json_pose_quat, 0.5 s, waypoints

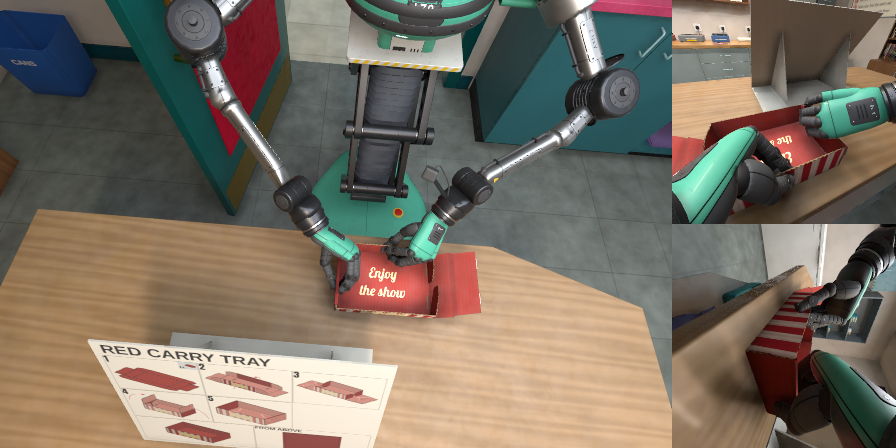R 587 -115 31, 76 1 -65, -2 100 0, 1, tips 14 36 123, 20 52 123, 1 52 125, -12 52 120, -28 52 109. L 499 -11 40, -3 -62 -78, -100 9 -3, 0, tips 15 -39 124, 21 -50 126, 3 -51 125, -13 -47 121, -27 -49 110. Base. Camera 777 -133 765, -41 0 -91, -8 100 4
{"right": {"position": [0.587, -0.115, 0.031], "rotation": [0.421, -0.010, 0.907, 0.003], "gripper": 0.001, "thumb": [0.014, 0.036, 0.123], "index": [0.020, 0.052, 0.123], "middle": [0.001, 0.052, 0.125], "ring": [-0.012, 0.052, 0.120], "little": [-0.028, 0.052, 0.109]}, "left": {"position": [0.499, -0.011, 0.040], "rotation": [0.233, 0.632, -0.702, 0.232], "gripper": 0.000, "thumb": [0.015, -0.039, 0.124], "index": [0.021, -0.050, 0.126], "middle": [0.003, -0.051, 0.125], "ring": [-0.013, -0.047, 0.121], "little": [-0.027, -0.049, 0.110]}, "base": [0.000, 0.000, 0.000]}

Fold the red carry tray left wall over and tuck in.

{"right": {"position": [0.587, -0.113, 0.033], "rotation": [0.432, -0.004, 0.902, 0.006], "gripper": 0.000, "thumb": [0.019, 0.066, 0.108], "index": [0.020, 0.045, 0.120], "middle": [0.005, 0.039, 0.118], "ring": [-0.012, 0.048, 0.119], "little": [-0.028, 0.053, 0.109]}, "left": {"position": [0.499, -0.013, 0.038], "rotation": [0.234, 0.629, -0.704, 0.231], "thumb": [0.015, -0.071, 0.107], "index": [0.018, -0.024, 0.112], "middle": [0.005, -0.049, 0.124], "ring": [-0.011, -0.040, 0.117]}, "base": [0.000, 0.001, 0.000]}
